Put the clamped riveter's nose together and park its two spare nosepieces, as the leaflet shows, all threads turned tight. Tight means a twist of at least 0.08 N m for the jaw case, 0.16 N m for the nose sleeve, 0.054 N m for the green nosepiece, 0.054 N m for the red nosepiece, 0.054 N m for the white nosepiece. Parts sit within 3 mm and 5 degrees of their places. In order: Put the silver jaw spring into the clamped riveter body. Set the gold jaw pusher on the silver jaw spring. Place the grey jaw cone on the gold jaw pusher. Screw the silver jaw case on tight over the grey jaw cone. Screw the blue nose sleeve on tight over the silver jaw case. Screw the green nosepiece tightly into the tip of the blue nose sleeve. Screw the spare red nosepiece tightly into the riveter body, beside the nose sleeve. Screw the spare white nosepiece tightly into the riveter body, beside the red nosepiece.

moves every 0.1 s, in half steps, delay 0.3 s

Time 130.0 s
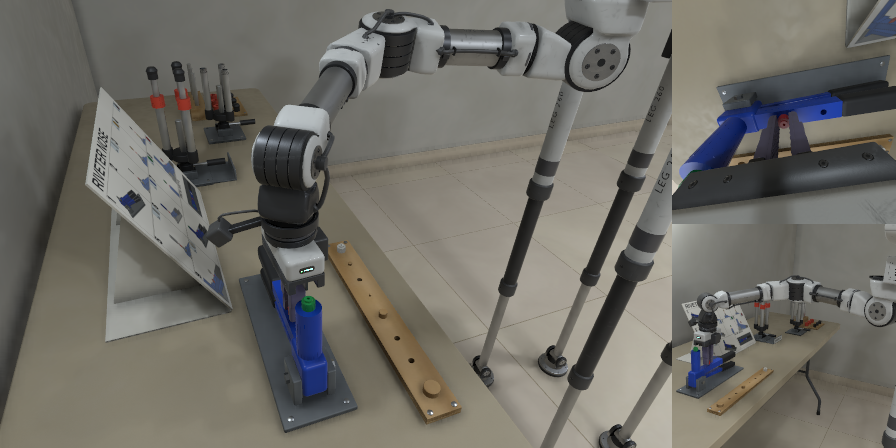C534 R489616364500600500478500597015e522543447

R500500500500624500500
R500500500500624502500e502486500
R500500500500624502500
R500500500500624500500
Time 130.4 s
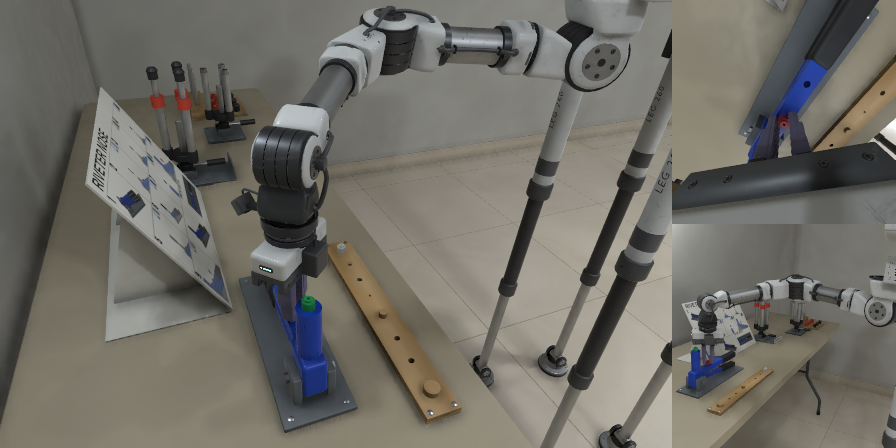C534 R489616364500600500570499572015e522542446

R500500500500624500500
R500500500500624502500
R500500500500624502500
R500500500500624500500
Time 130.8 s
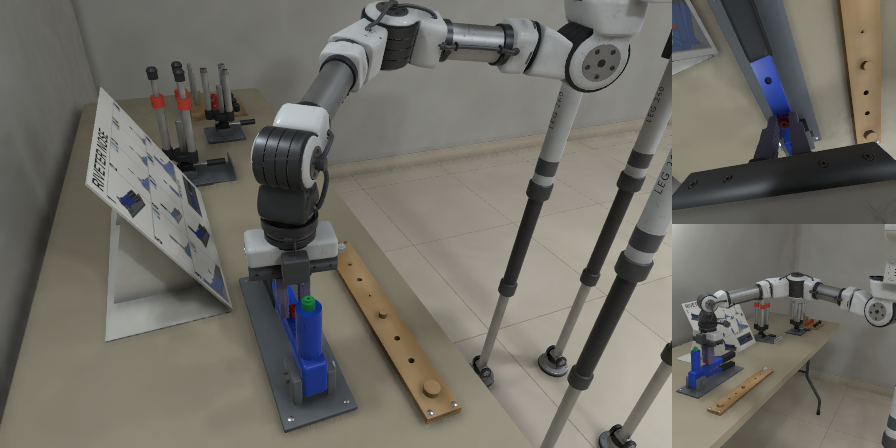C534 R489616364500600501600500502015e522539446

R498500500500624500500
R498500500500624502500e503482494
R498500500500624502500
R498500500500624502500
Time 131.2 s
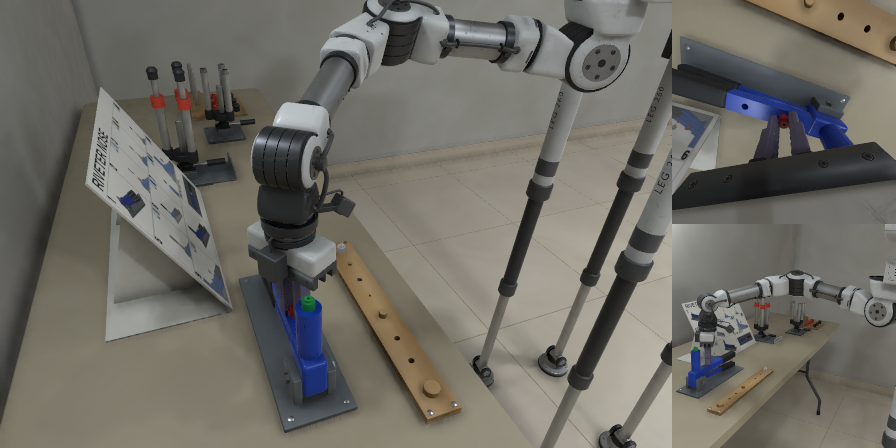C534 R489616364501600500565500424015e522537445

R500500500500624500500
R500500500500624500500
R498500500500624502500
R498500500500624502500
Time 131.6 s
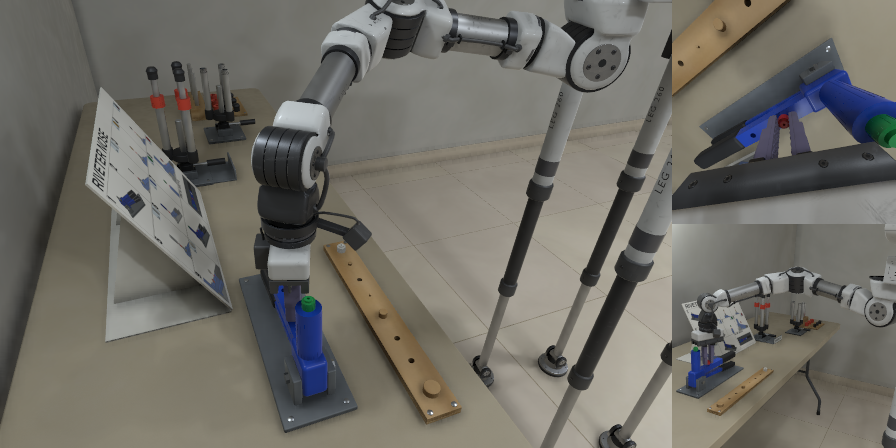C534 R489616364500600500482500402015e523533444

R498500500500616500510
R500500500500574500500
R500500500500530500500
hold
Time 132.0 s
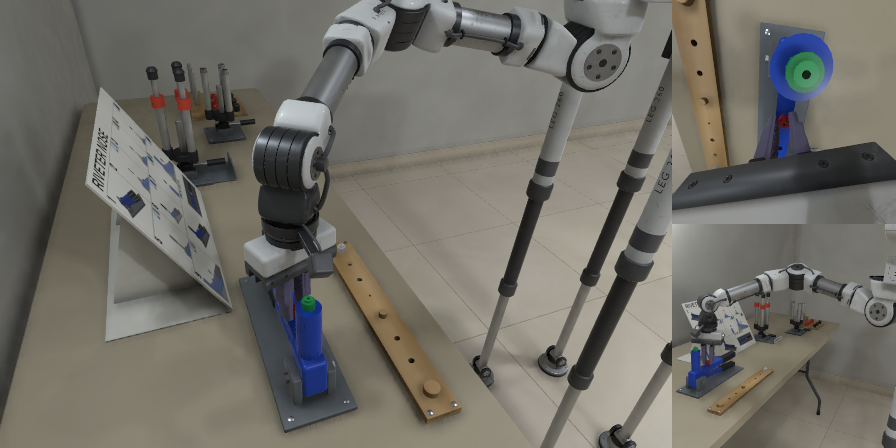C534 R489616364500600500413500451015e524530443

hold
hold
hold
hold
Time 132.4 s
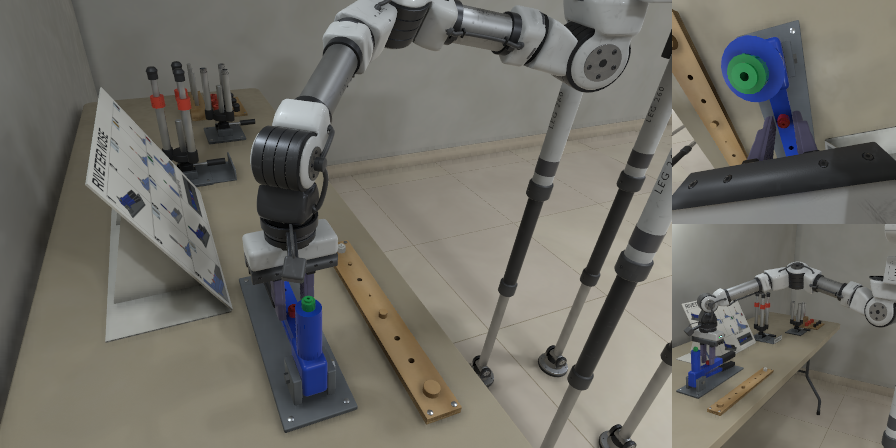C534 R489616364500600500407500463025e524530443

hold
R500500500500450500500
R500500500500400500500
R500502500500378500500
R500500502500378500500
R500500502500376500500
R498500500500376500500
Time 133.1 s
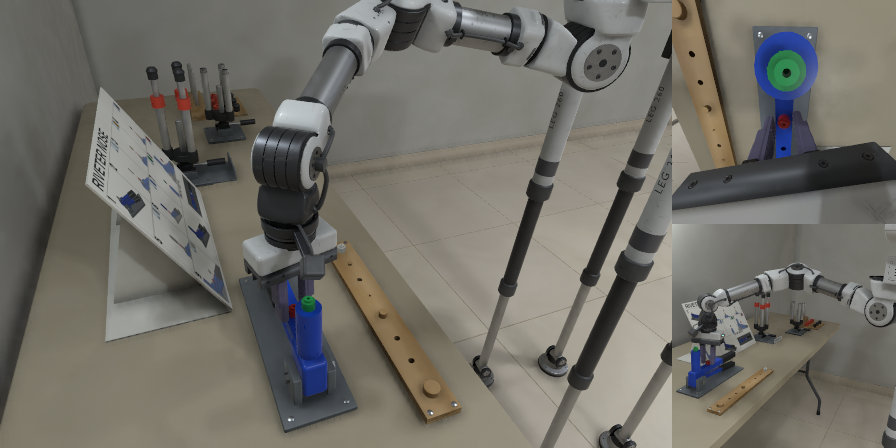C534 R489616364500600500441500419025e523532444

R500500500500376500500
R500500500500376500500
R500500500500376500500
R500500500500376500500
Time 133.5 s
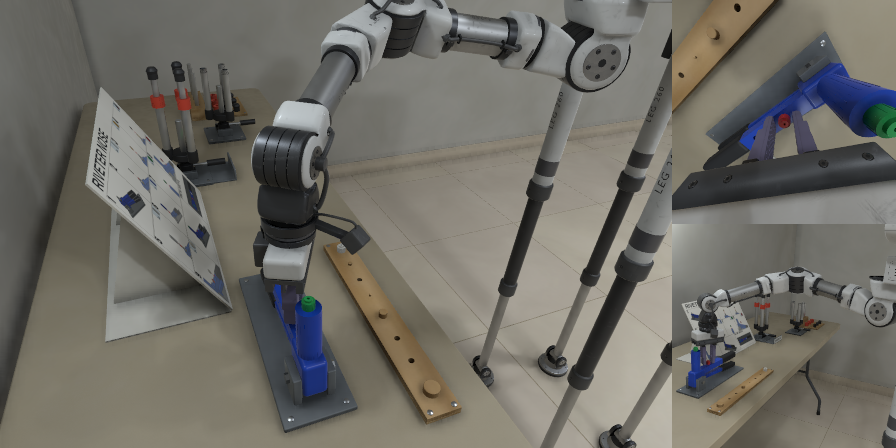C534 R489616364500600500526500403025e523535445

R500500500500376500500
R500500500500376500500
R500500500500376500500
R500500500500376500500
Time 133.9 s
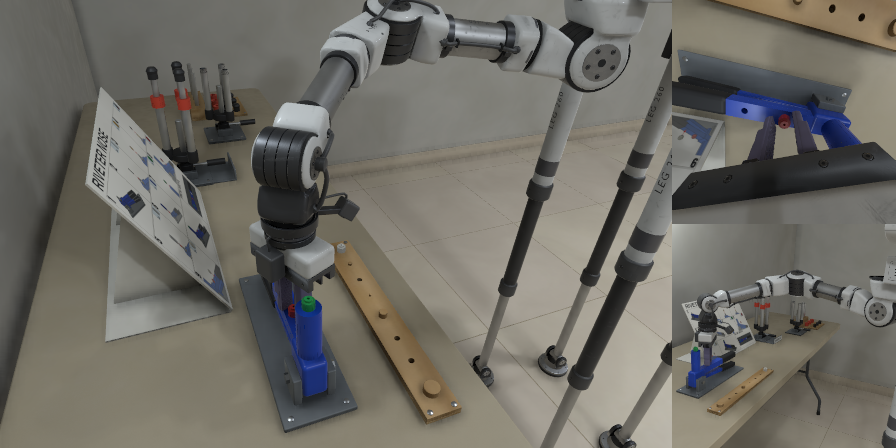C534 R489616364500600500591500459025e522538446

R500502500500376500500
R500500500500376500500
R500500500502378500500
R500500500502378500500
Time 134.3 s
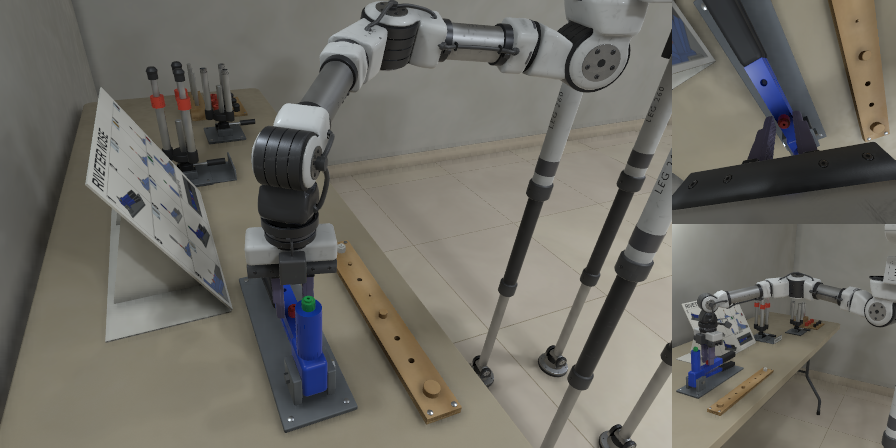C534 R489616364500600500594500535025e522541447

R500500500500376500500
R500500500500376498500
R500500500500376498500
R500500498500384500483
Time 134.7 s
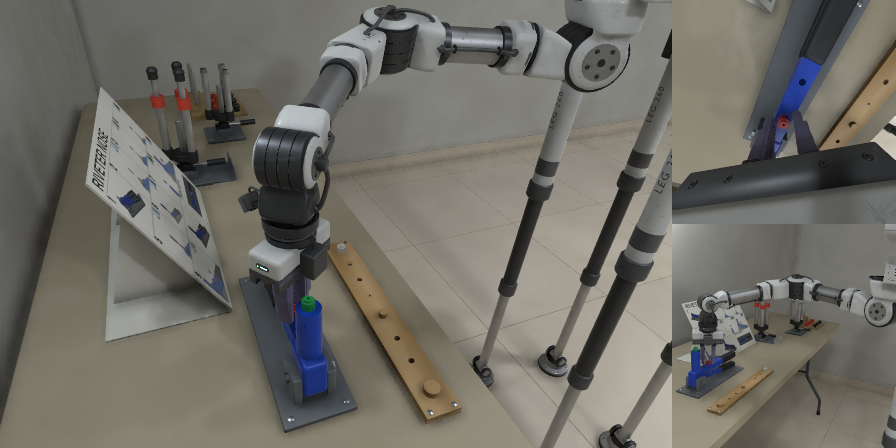C534 R489616364500600500521500598025e522542447

R500500500500424500500
hold
hold
hold
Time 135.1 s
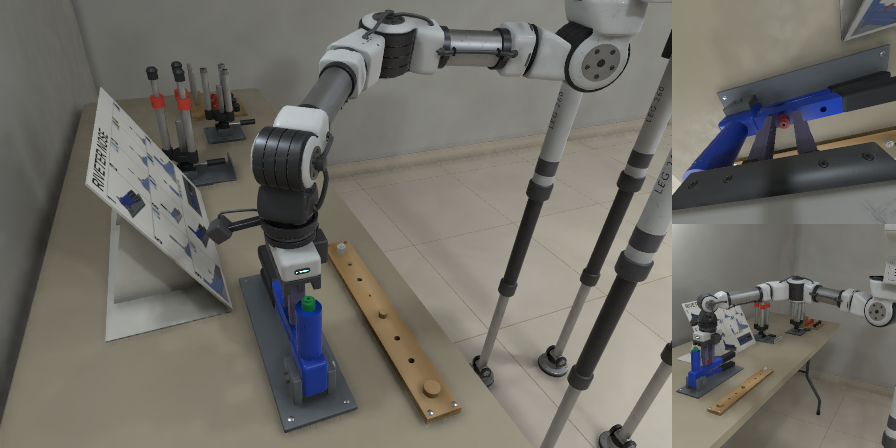C534 R489616364500600500451500587025e522544447

hold
R500500500500508500500
R500500500500548500500
R500500500500594500500
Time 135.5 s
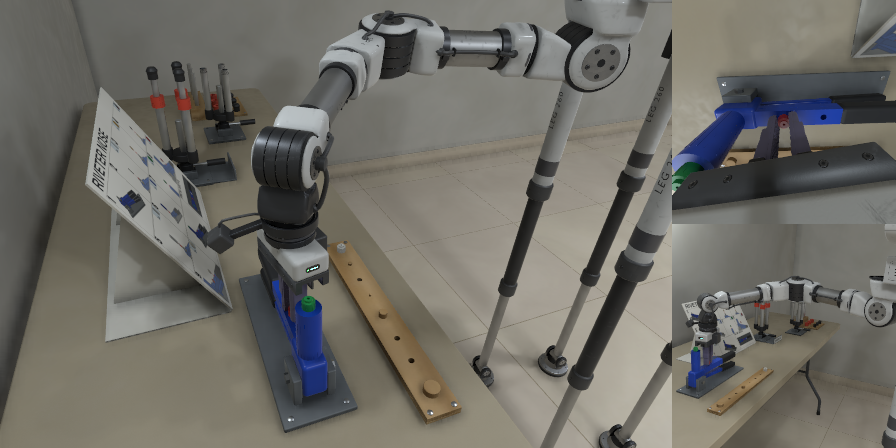C534 R489616364500600500447500585015e522544447

R500500500500618502500
R500500500500624502500
R500500500500624500500
R500500500500624500500
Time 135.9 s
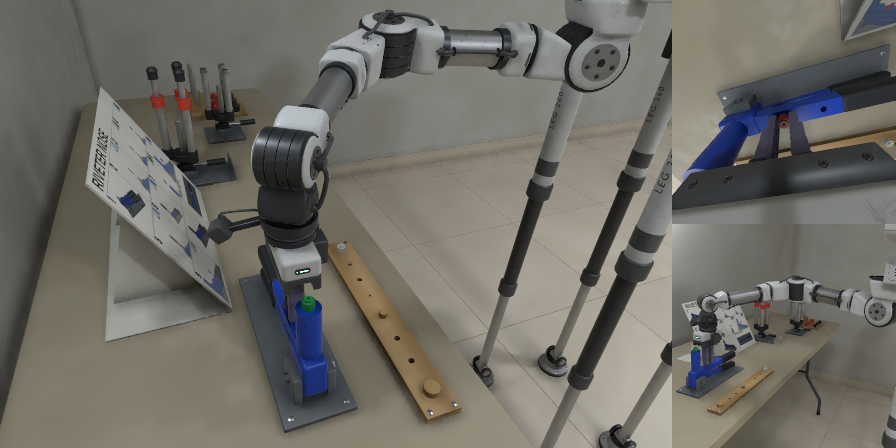C534 R489616364500600500488500599015e522543447

R500500500500624500500e502484498
R500500500500624500500
R500500500500624500500
R500500500500624502500
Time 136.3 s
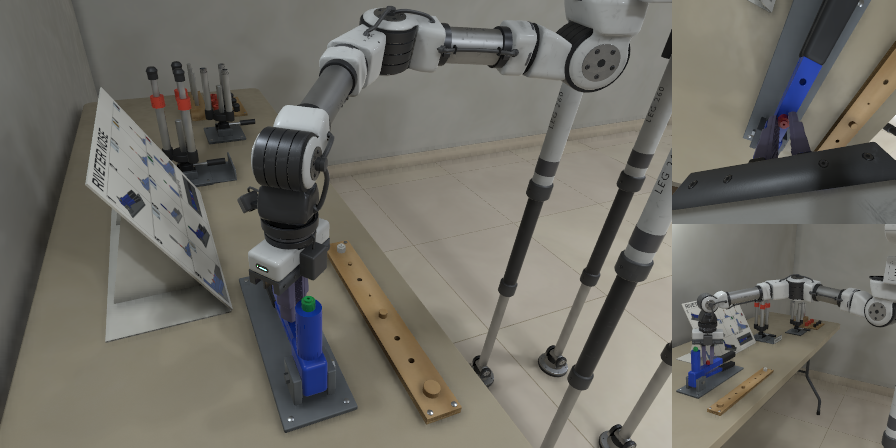C534 R489616364500600500577500564015e522541446

R500500500500624502500
R500500500500624500500
R500500500500624500500
R500500500500624502500
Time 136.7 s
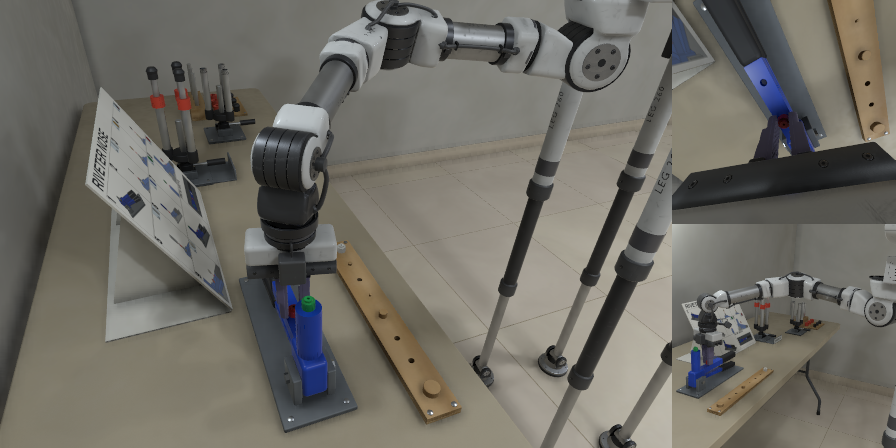C534 R489616364500600500598500480015e522538446

R500500500500624502500
R500500500500624500500
R500500500500624500500
R500500500500624500500
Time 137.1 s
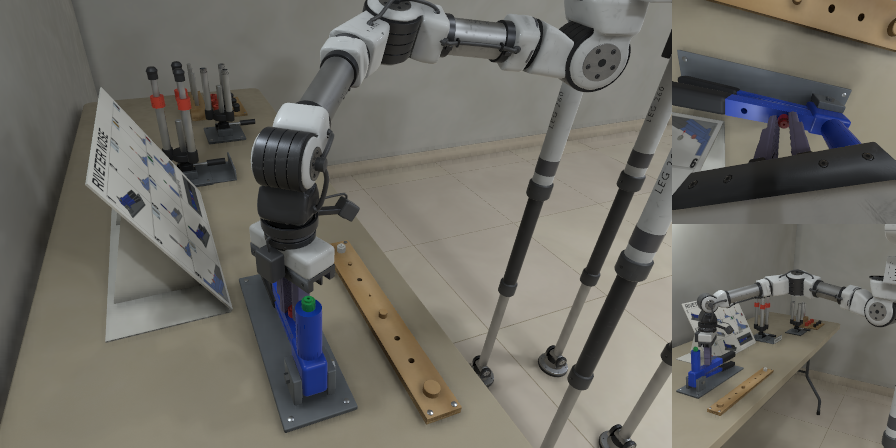C534 R489616364500600500556500417015e523536445

R500500500500624500500
R500500500500624500500
R500500500500624500500
R500500500500616500510
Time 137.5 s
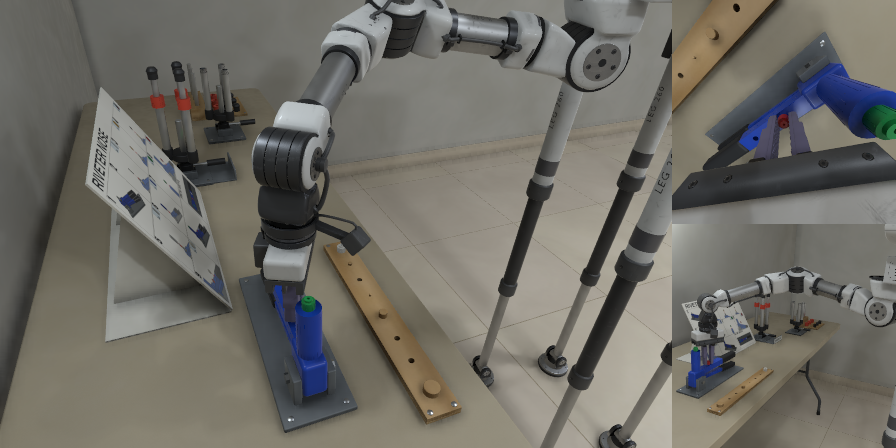C534 R489616364500600500471500404015e523533444

R500500500500574500500
R500500500500530502500
hold
R500500500500500500500
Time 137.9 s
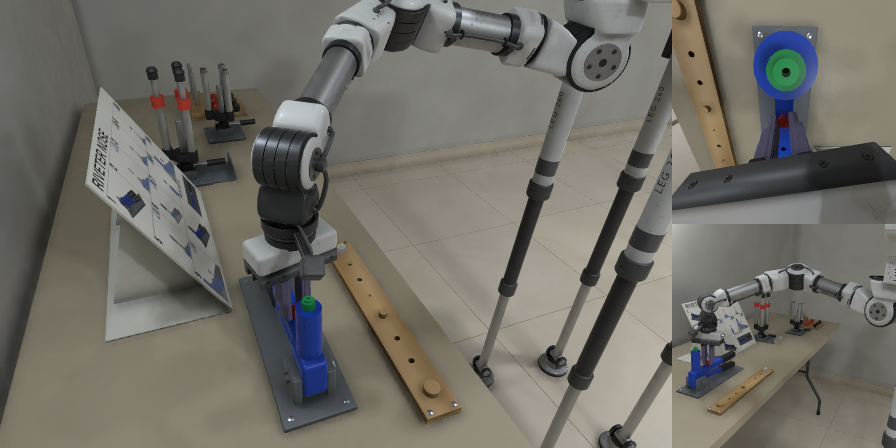C534 R489616364500600500408500460015e524530443

hold
hold
hold
R500500500500452500500
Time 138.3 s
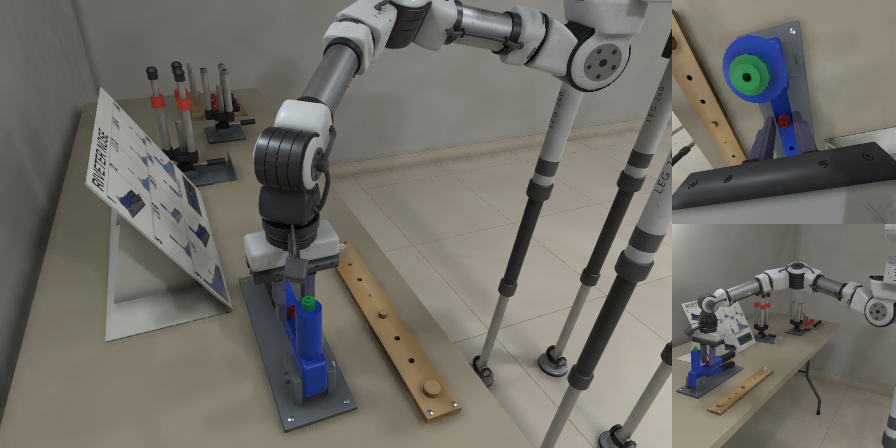C534 R489616364500600500407500463025e524530443

R500500500500406500500
R498500500500384500500
R500500502502384500500
R500500502500384500500
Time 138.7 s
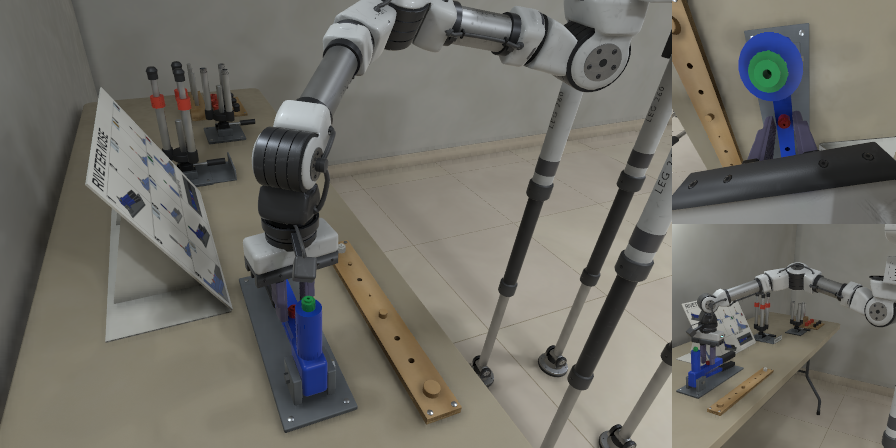C534 R489616364500600500424500435025e524531443

R500500500500382500500
R500502500500382500500
R500502500500384500500
R500500500500384500500
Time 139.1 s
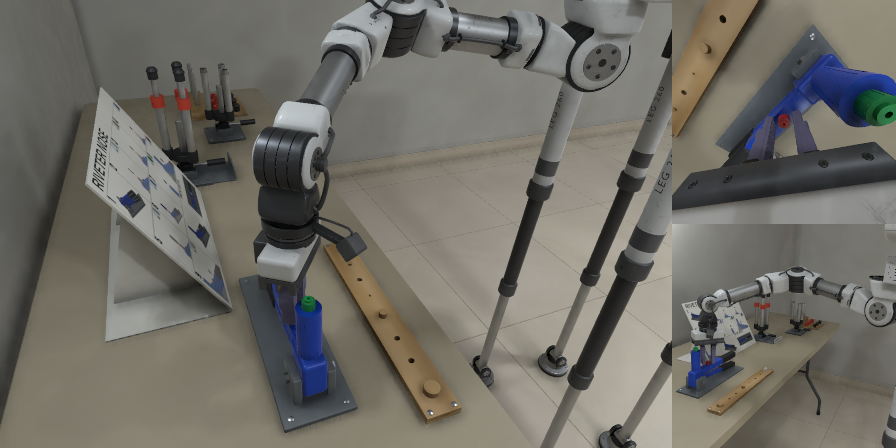C534 R489616364500600500497500400025e523535445

R500500500500382500500
R500500500500382500500
R500500500500384500500
R500500500502384500500
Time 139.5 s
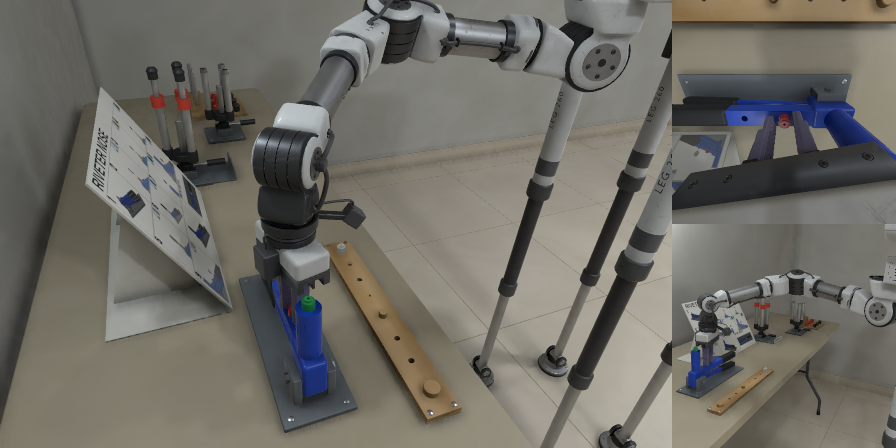C534 R489616364500600500573500431025e522537446

R500500500502382500500
R500500500500382500500
R500500500500384500500
R500500500500384500500
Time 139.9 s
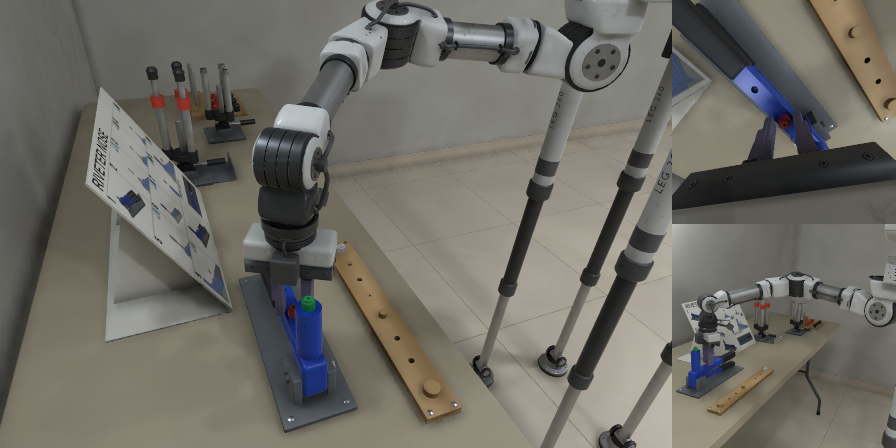C534 R489616364500600501598500519025e522540446

R500500500500382498500
R500500500500382498500
R500500500500384500500
R500500500500384500500
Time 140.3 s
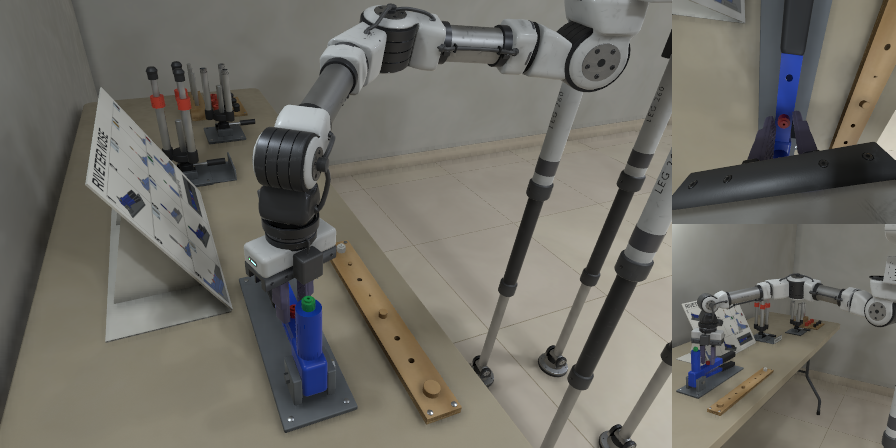C534 R489616364500600500560500580025e522542447

R500500500500382500500
R500500500500382500500
R500500500502390500483
R500500500502430500500
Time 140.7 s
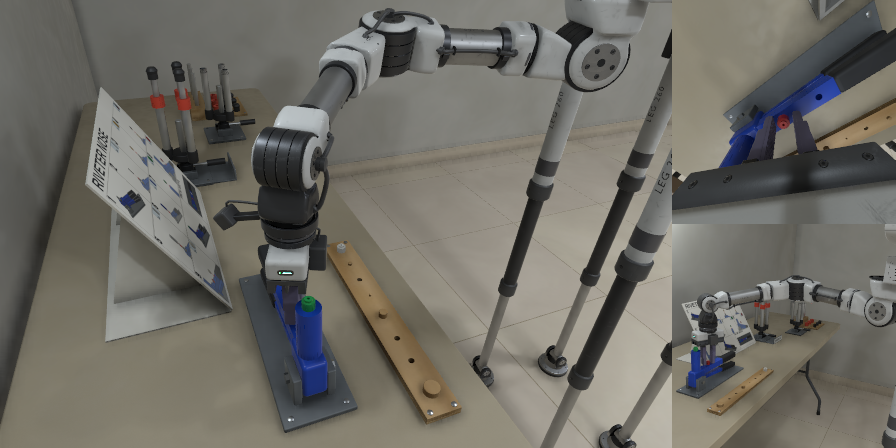C534 R489616364500600500481500598025e522543447

R500500498500472500500
hold
hold
hold
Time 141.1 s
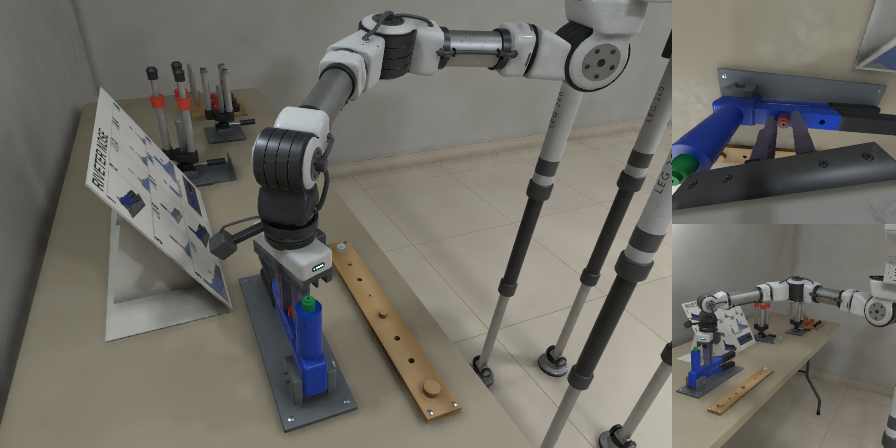C534 R489616364500600500434500575015e522544447

R500500500500508500500
R500500500500548500500
R500500500500590500500
R500500500500612500500
R500500500500616502500
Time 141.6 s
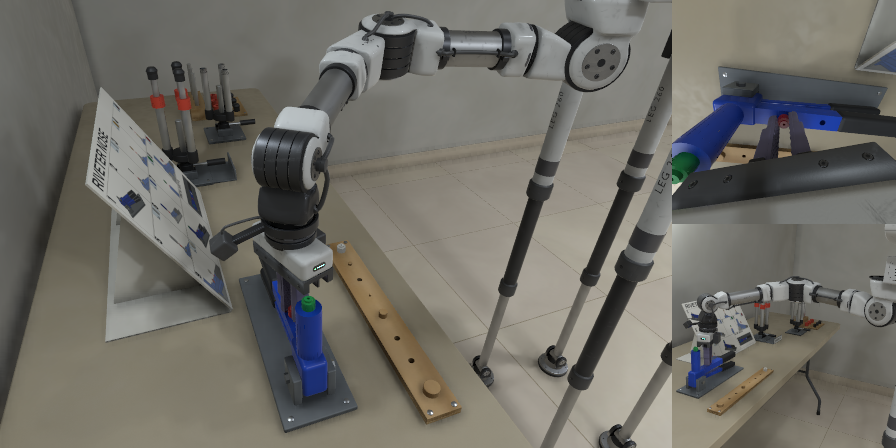C534 R489616364500600500438500578015e522544447

R500500500500618502500
R500500500500618500500
R500500500498616500500
R500500500500616502500
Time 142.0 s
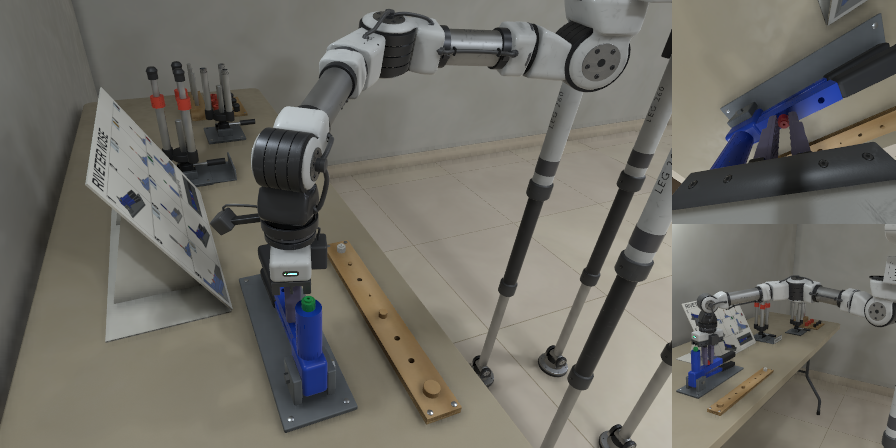C534 R489616364500600501512499599015e522543447

R500500500500616500500
R500500500500618500500
R500500500500618502500e502484498
R500500500500618502500
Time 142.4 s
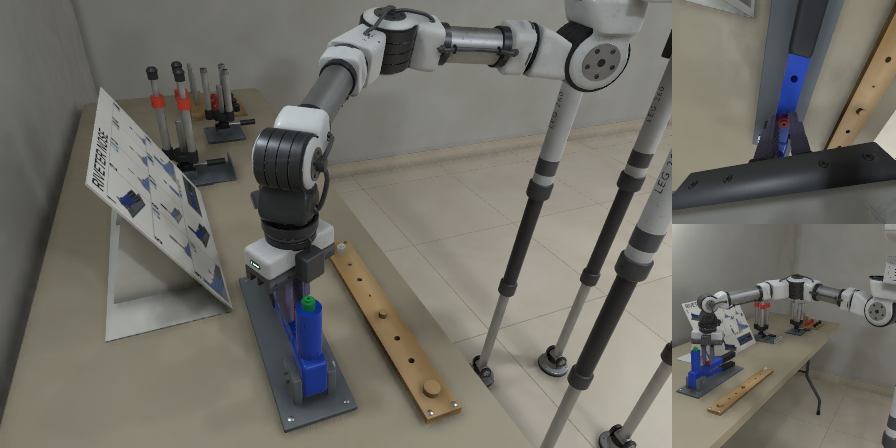C534 R489616364500600501587500548015e522541446

R500500500500616500500
R500500500500616500500
R500500500500616502500
R500500500500618502500
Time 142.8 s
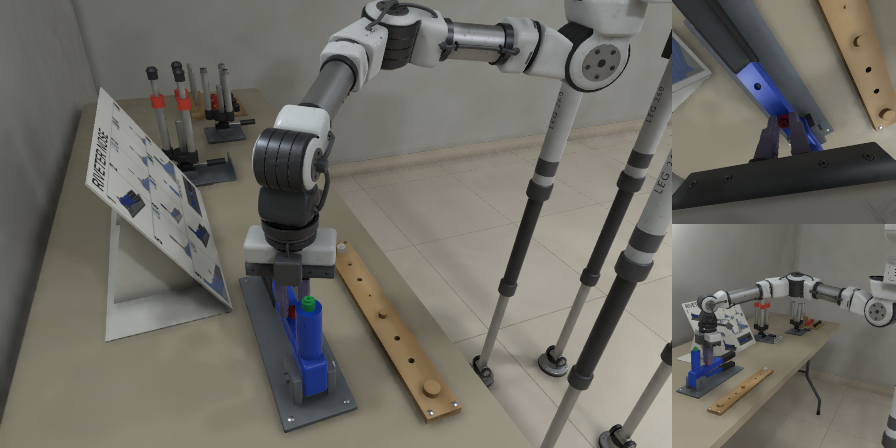C534 R489616364500600500597500477015e522539446

R500500500500618500500
R500500500500618500500
R500500500500616500500
R500500500500616502500
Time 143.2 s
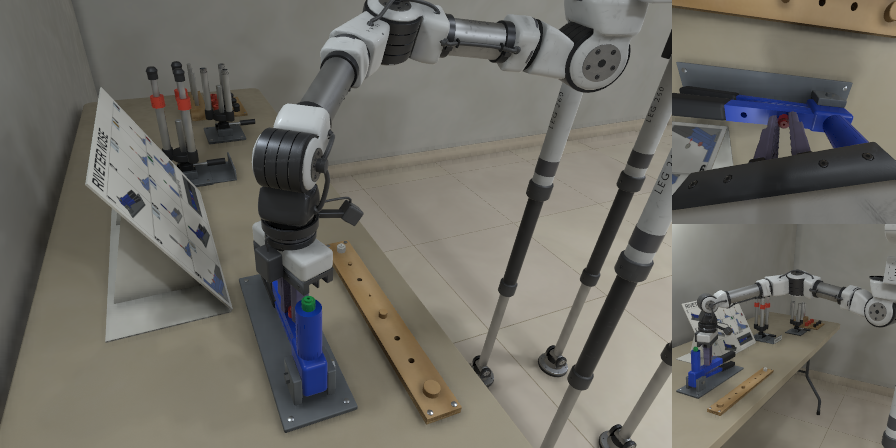C534 R489616364500600500538500408015e523536445

R500500500500618500500
R500500500500618500500
R500500500500618500500
R500500500500610500510
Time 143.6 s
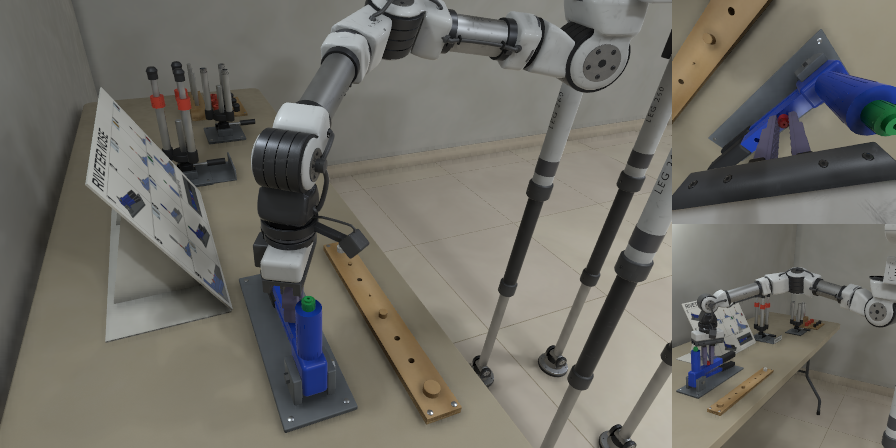C534 R489616364500600500457500410015e523533444

R500500500500572500500
hold
hold
hold
